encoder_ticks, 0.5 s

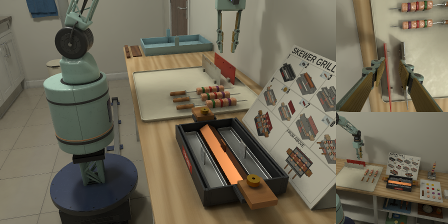R joints 11 25 108 -2 48 95, 704 -135 172, -1 -2 -100, -97 25 0, 40. Torso joints 16. Base. Camera 189 -1305 482, 17 88 -45, 98 -21 -3
2169,2329,3277,2027,2589,3130,40,16,0,0,2048

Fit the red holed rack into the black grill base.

2101,2356,3269,2050,2567,3044,40,16,0,0,2048
